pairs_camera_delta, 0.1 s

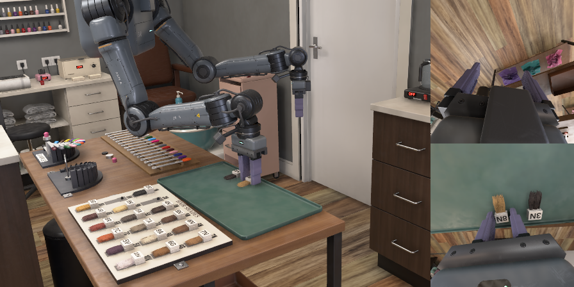R 98 94 1325, 7 95 30, -59 -20 78, 34. L 325 -128 1857, 7 95 30, -14 31 -94, 94. Base. Camera 511, -7 -95 -30

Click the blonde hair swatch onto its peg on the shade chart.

R: position x=+0 y=+0 z=+0 grip=-33 | base forward=+0 left=+0 turn_left=+0.0
